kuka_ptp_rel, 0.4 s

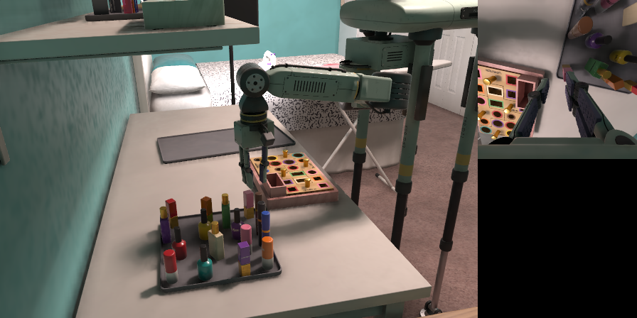R joints -76 104 83 81 -104 -99 75, 699 315 914, -1 -1 -100, 99 13 -1, 29. Torso joints 587. Base. Camera 966 1161 1344, -24 -89 -39, -96 27 -4

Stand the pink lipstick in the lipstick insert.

PTP_REL {A1 3.01, A2 -0.23, A3 1.11, A4 -4.29, A5 1.08, A6 0.03, A7 -0.15}
